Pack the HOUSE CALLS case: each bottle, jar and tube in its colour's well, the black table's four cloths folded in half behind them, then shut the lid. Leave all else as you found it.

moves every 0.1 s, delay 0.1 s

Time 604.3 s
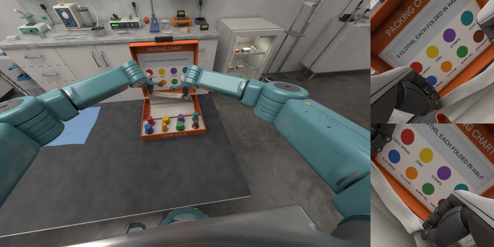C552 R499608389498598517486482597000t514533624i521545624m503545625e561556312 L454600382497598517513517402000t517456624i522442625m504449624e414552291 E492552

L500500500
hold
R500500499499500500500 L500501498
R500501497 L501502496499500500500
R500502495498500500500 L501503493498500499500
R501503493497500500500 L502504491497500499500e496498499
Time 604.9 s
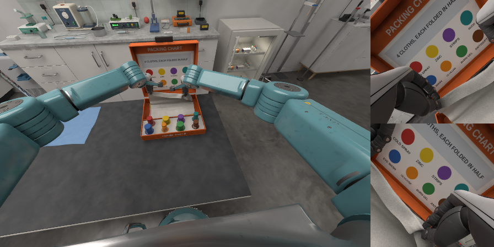C552 R499608389497599517486483598000t514533624i521545624m503545625e561556312 L454601381497599517513517402000t517456624i522442625m504449624e414552291 E492552

R501504492496500499500 L501506489496500499500
R501505492495500499500 L501507488496500500500
R501506492495500499500 L502509487495500500500
R501506493495500499500 L502509487495500499500
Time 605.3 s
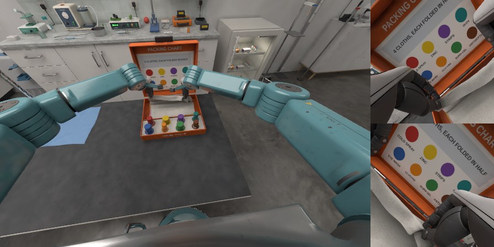C552 R499609385498599511486489598000t514533624i521545624m503545625e562556311 L455603376499599512514512402000t517456624i522442625m504449624e412552290 E492552

R501507493495500500500 L502510488495500499500
R501507492496500500500 L501510489495500499500
R502507492496500499500 L502511489496500500500
R502507493496500499500 L502512490496500500500
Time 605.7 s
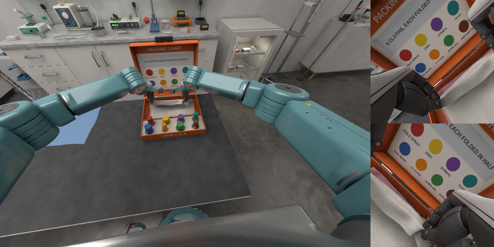C552 R500612382499600505486495599000t514533624i521545624m503545625e562557311 L456607371500600505514505401000t517456624i522442625m504449624e411554289 E492552

R501507493495500499500 L501513491495500499500
R500508493495500500500 L501513492495500499500
R500508494496500500500 L501513492496500499500
R501508495496500499500 L501514492496500499500
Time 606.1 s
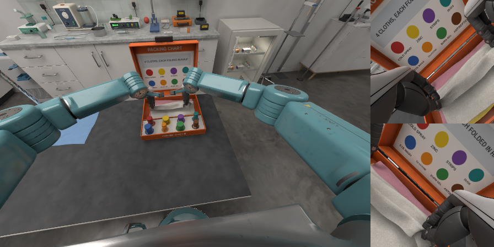C552 R500615378500600498486502599000t514533624i521545624m503545625e562558311 L456613367500600498514498401000t517456624i522442625m504449624e410556289 E492552

R501508495495500499500 L501514493495499500500
R500508495496500499500 L501513495496500500500
R500508496497500500500 L501511496497500500500e502501501
R501506497498500500500 L500508497498500499500
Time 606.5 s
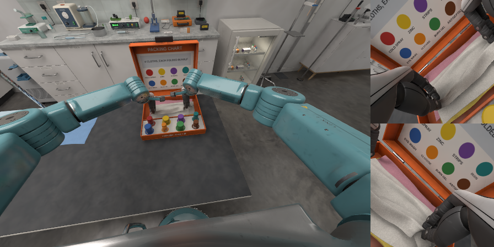C552 R501619376501600492486508599000t514533624i521545624m503545625e561559311 L457618364501600492514492401000t517456624i522442625m504449624e411558288 E492552

R501504499 L500505499
R500502499 L500503500499500500500
hold
hold
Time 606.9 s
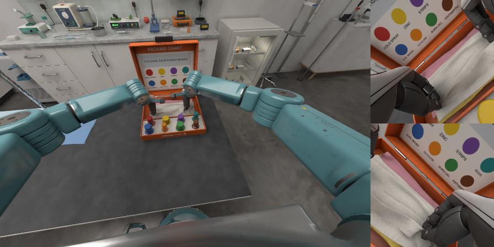C552 R501621375501599490486510599000t514533624i521545624m503545625e561560310 L457621363502599490514490401000t517456624i522442625m504449624e412558288 E492552

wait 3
Rt504529488i497485492m502494496 Lt502474487i498516493m500506496
R500500499t502517494i499499499m501502498 L500501499t500489494i499508497m500499499
R501500497t501503499i500512501m500512500 Lt499507499i500498500m500490501
R501500495499501499500t501496500i500516501m500514500 L499500498t499514501i501495501m500488502
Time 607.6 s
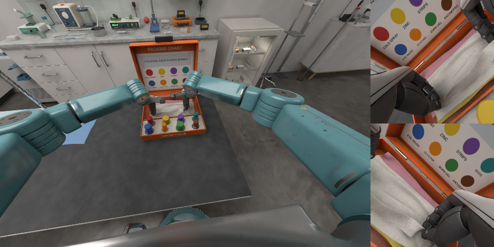C552 R501621375501600490486510599000t515535624i521548625m503548624e561560310 L457621362502599490514490402000t516456624i521442624m504448624e412558288 E492552

R501500494t501493501i500516500m501515501 Lt499515501i500493501m500488502
R501499493t500494501i500510500m501509501 L500500499t500510501i500496501m500494501
R502500494i500503500m501504500 L500500499t500503500m500499500
R501500495 L500499498
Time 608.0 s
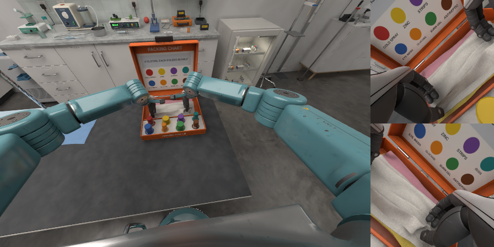C552 R501620372502599489487511599019t515530624i521564625m504564625e563560310 L457621362502599490514490402019t515470624i521436625m504435626e411558288 E492552

R500500496m500499500
R500500497
L500500500
Rt500501500
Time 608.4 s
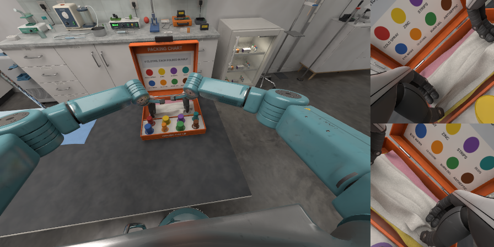C552 R501620371502599489487511599019t515530624i521564625m504563625e564560310 L457621361502599490514490402019t515470624i521437625m504436625e411558288 E492552

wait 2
R500498500 L500499500
R500496499 L500496500
R500492498501499500500e504493501 L500492500501500500500
R500489498 L500488500502500501500
